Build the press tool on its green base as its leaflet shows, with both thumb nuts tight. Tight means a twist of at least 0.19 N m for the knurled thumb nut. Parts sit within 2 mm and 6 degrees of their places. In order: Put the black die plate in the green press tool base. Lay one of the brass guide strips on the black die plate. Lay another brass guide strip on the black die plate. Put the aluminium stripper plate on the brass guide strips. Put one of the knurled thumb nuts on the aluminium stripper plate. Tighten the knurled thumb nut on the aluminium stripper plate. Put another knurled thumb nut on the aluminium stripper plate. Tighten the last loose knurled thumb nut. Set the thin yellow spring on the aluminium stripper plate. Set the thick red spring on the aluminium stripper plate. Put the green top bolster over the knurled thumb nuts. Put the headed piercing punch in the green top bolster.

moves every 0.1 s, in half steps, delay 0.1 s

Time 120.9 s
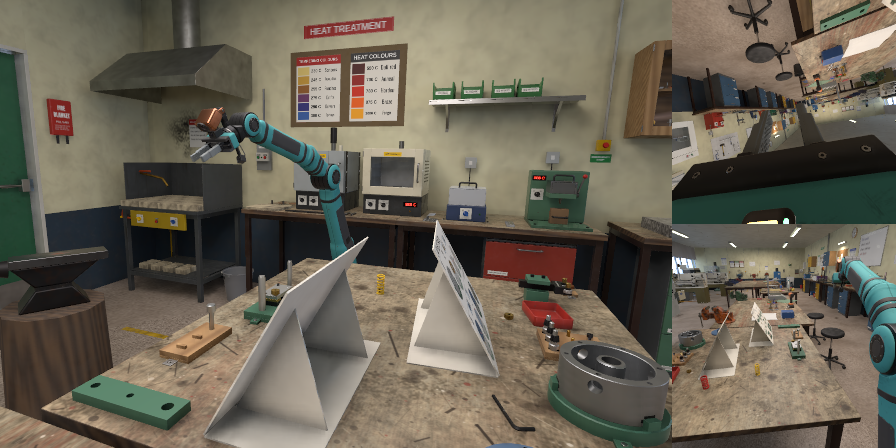C509 R393500548453550427584500446035

B496546460
B496542463
B497538467
B497534471
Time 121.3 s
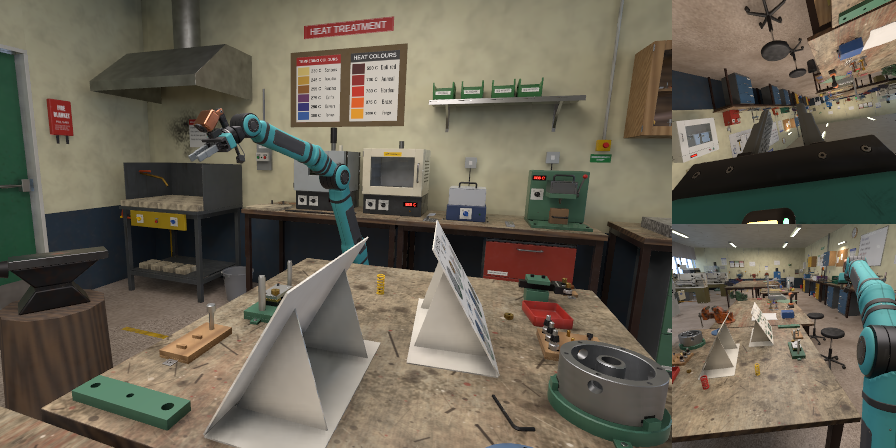C509 R388500557446550433578500437035

B497529475
B497525478
B498520482
B499516486
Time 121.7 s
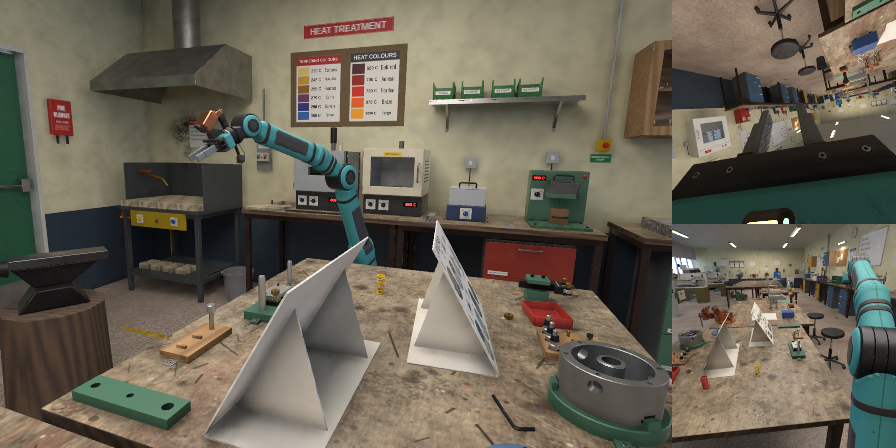C509 R385500563441550436574500432035

B499511491
B499507494
hold
hold
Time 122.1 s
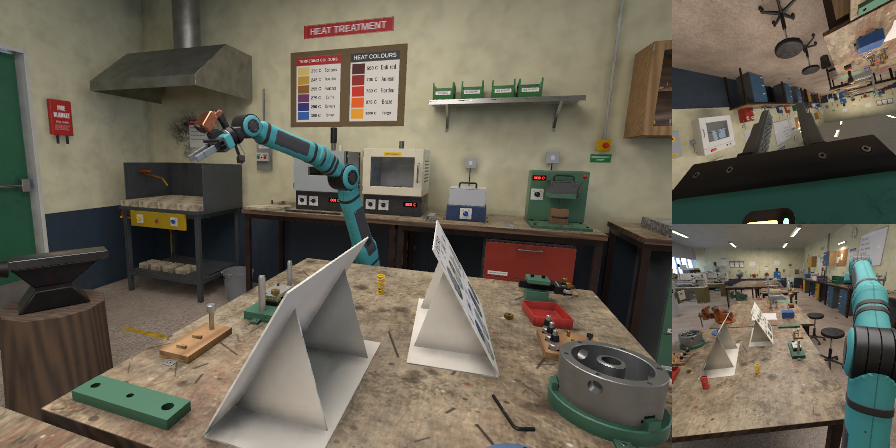C509 R385500565440550437572500431035

hold
R521500496501494499514
R547500491503488497500
R587504481507478493500
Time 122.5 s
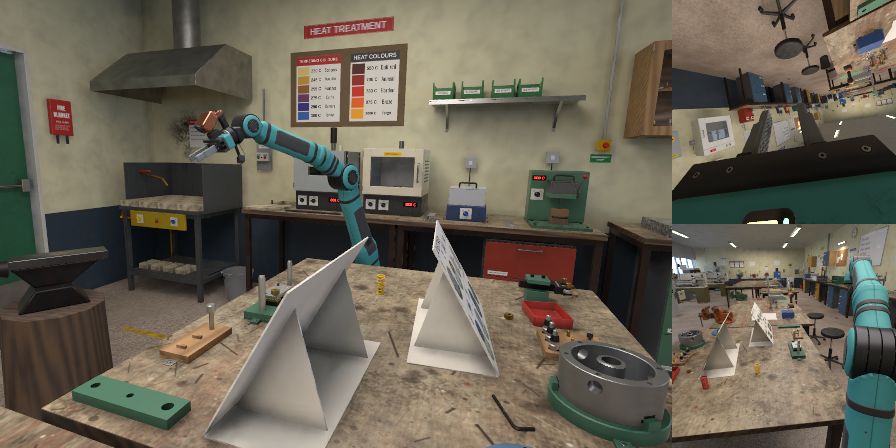C509 R386501565441551437573500432047

R619506473510470493500
R639510469513462491500
R647514464515460491500
R650512467515458490500
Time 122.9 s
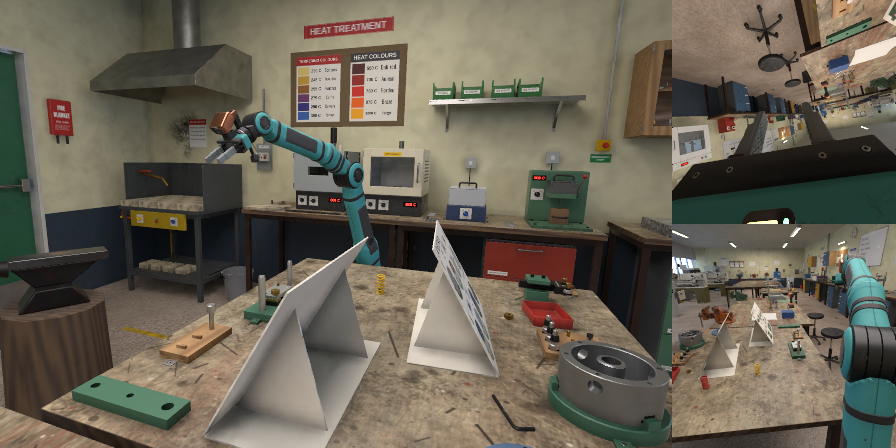C509 R408502560457557430585501448049

R650514465515458491500
R650512468516458492500
R652508468517458494500
R650510468518458495500
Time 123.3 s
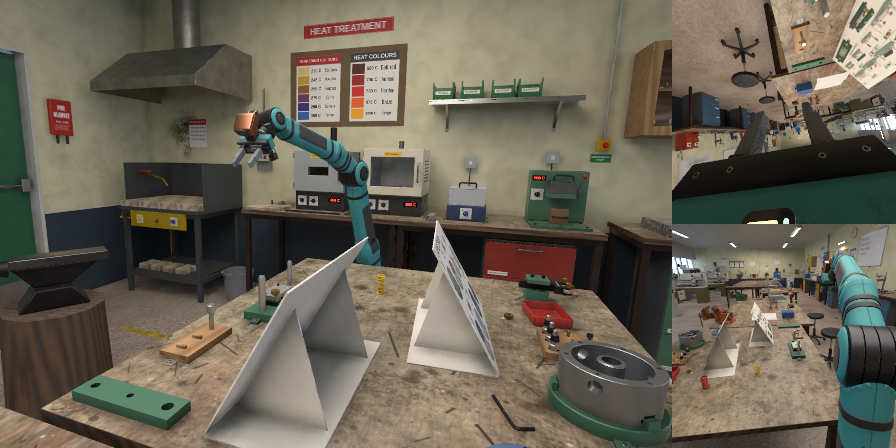C509 R429505554474565428594500467049

R650510469517458495500
R649510470517460496500
R649510472518460497500
R650508472518460498500
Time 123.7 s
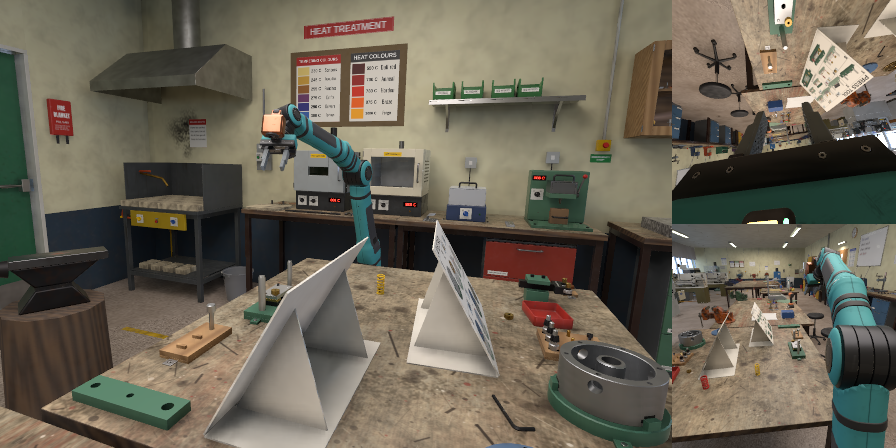C509 R457507548494573432600501492049

R648508473518458499500
R648508473518458500500
R647508472518458501500
R648506473518458502500
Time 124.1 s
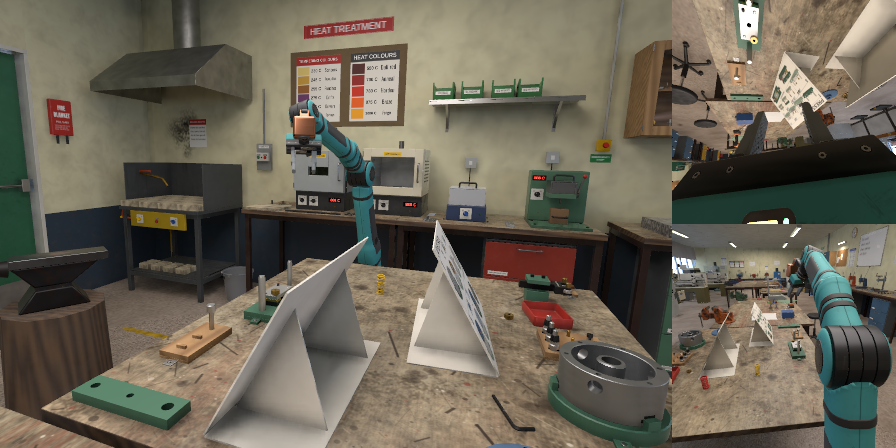C509 R479509544507579439599501513049

R646504473518458503500
R645504475518458504500
R645504476517460505500
R643506475517460506500
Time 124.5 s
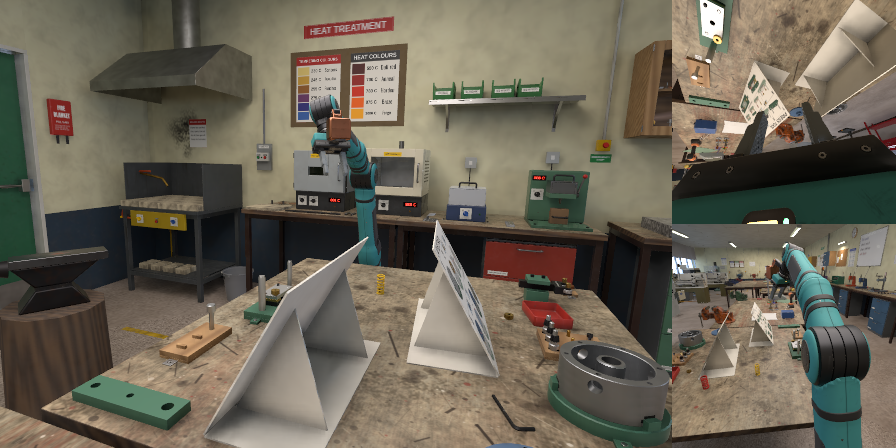C509 R504510539519585451593501537049

R643508476517460507500
R642512474516458508500
R640516476514458508500
R640522476513460509500
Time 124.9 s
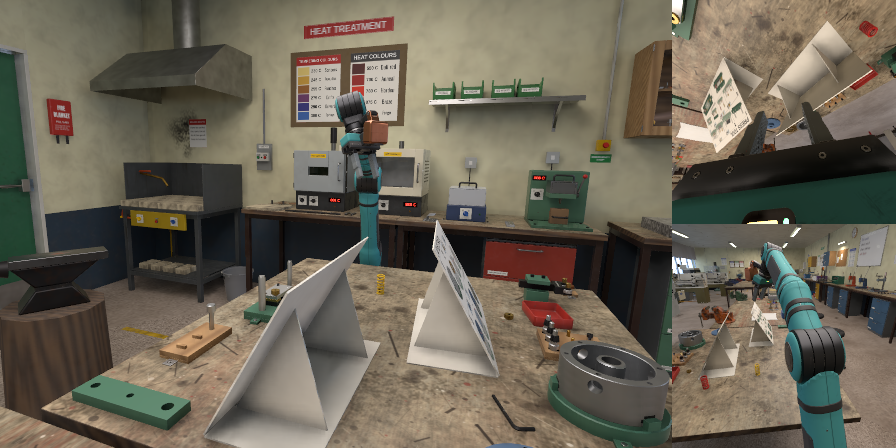C509 R531512534525591466580501560049

R637526477513460510500
R636532476514460512500
R634538475512460511500
R631544476511462512500
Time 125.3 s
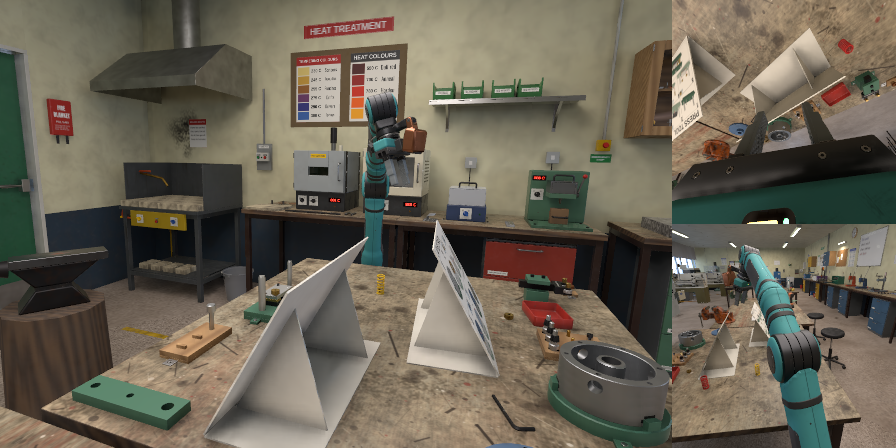C509 R554517529525594478564501577049

R628548479510462512500
R626552479510464513500
R623558479509464513500
R620566479507466512500
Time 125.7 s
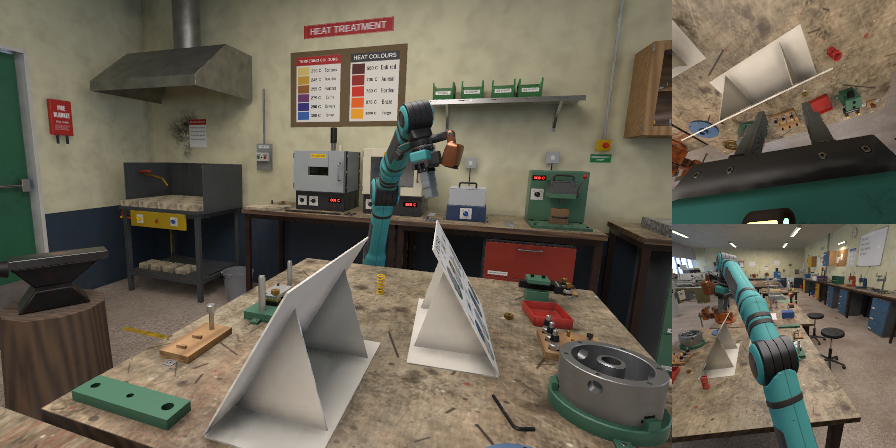C509 R576527525521597489546500589049

R615570479505466513500
R614574479504466514500
R612578477503466514500
R611580479504466513500
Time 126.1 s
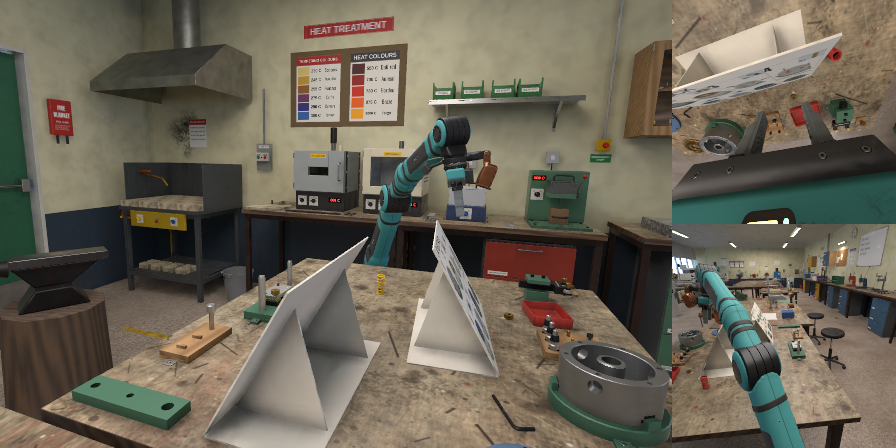C509 R595539521514599495527501596049

R608580478504468513500
R608580479503468514500
R604584480502470512500
R594594482502472512500
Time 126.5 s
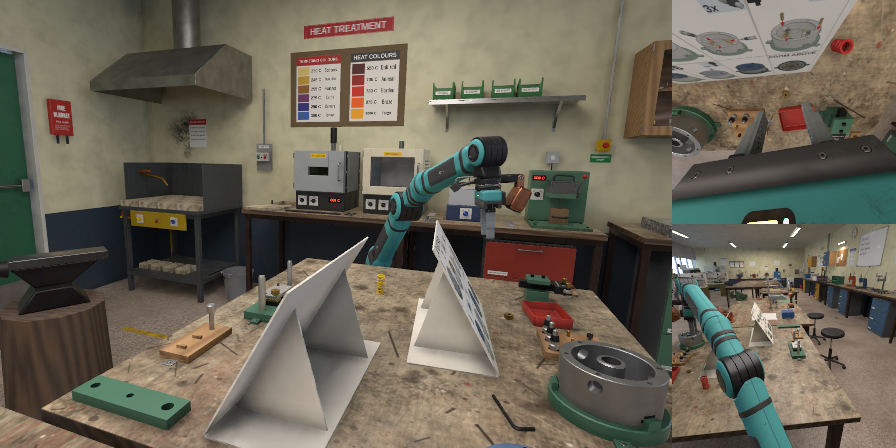C509 R614554517507600499508500600049

R581604483499476510500
R566616487498480508500
R550624492498484506500
R534630495500490504500
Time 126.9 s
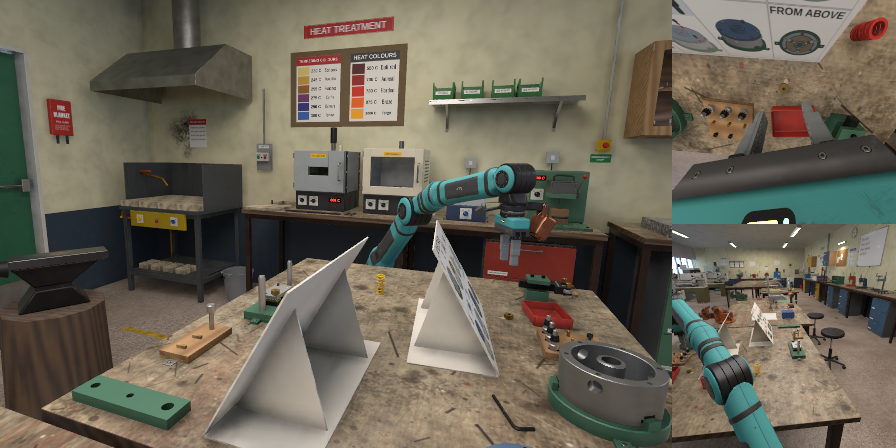C509 R625570514502600500497500600049

R520632497500492502500
R512616499
R506592502
R504556502
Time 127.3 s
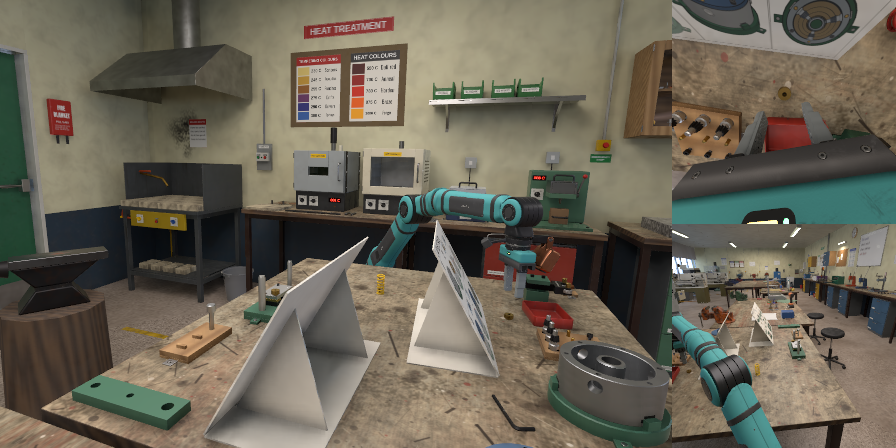C509 R629592513500600500492500600049

R502528504
R500506502
hold
hold
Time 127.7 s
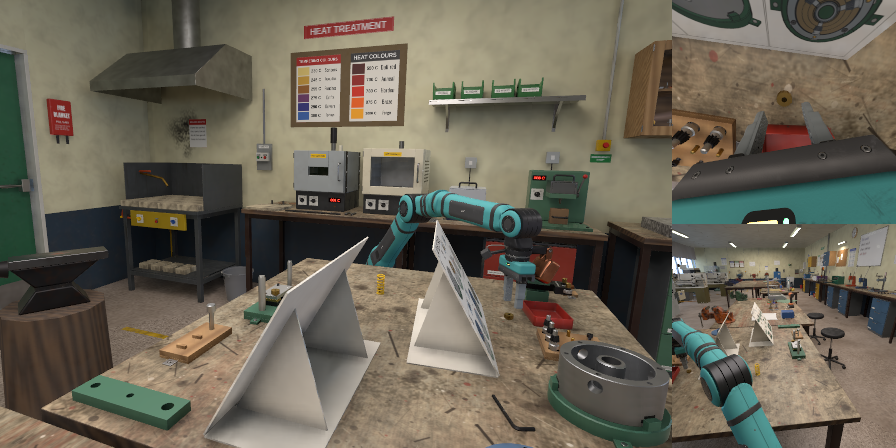C509 R629598513500600500492500600049

hold
hold
hold
R498496504
R496496506
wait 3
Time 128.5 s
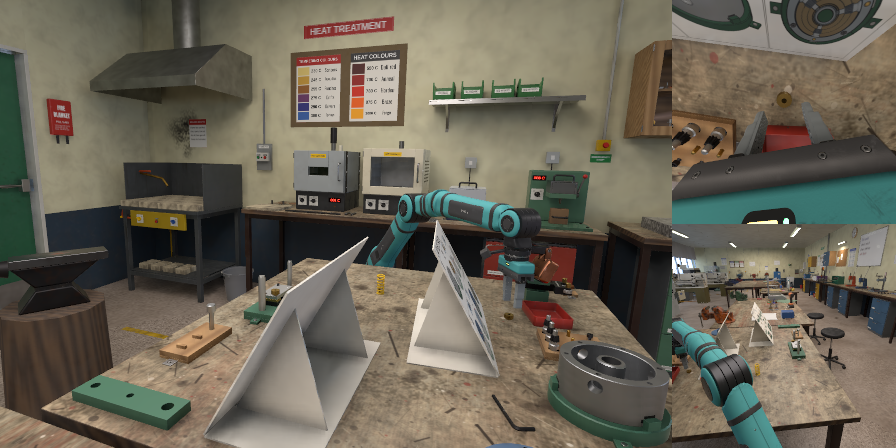C509 R629598513500600500492500600049

R498506502
R496520504
R494538504
R496548504
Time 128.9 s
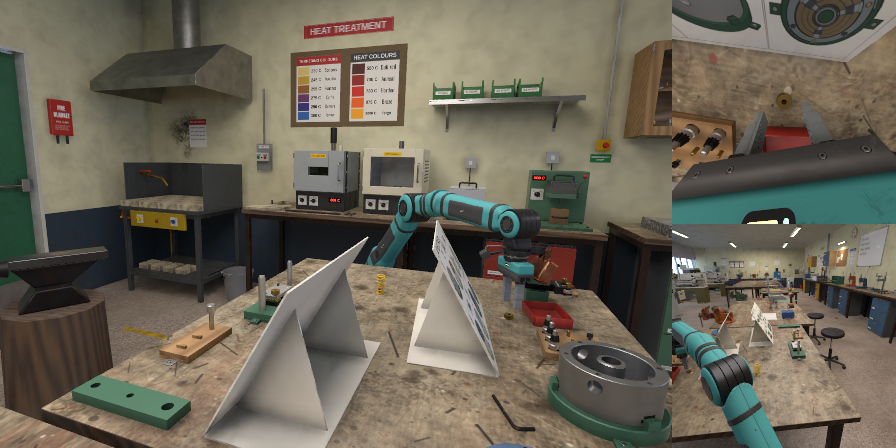C509 R628600513500600500492500600049

R498544504
R498534504
R500520504
R500510502
